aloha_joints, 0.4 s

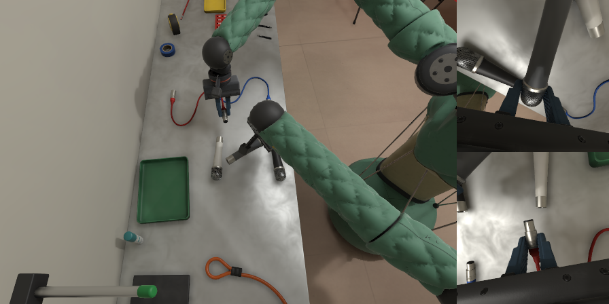R joints 45 110 -55 114 115 -64 -50, 509 -686 79, 20 26 -94, 80 -60 0, 18. L joints 96 -21 -91 77 106 -78 83, 499 -520 84, -21 -14 -97, -21 -96 18, 35. Torso joints 507. Camera 853 -292 855, -29 -32 -90, -70 71 -3
[1.669, -0.361, -1.590, 1.339, 1.857, -1.368, 1.445, 0.32, 0.793, 1.927, -0.952, 1.997, 2.000, -1.125, -0.877, 0.16, 0.507]

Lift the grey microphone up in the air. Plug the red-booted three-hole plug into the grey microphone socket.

[1.648, -0.365, -1.550, 1.352, 1.865, -1.532, 0.807, 0.00, 0.830, 1.945, -0.950, 2.015, 2.048, -1.254, -1.154, 0.00, 0.510]
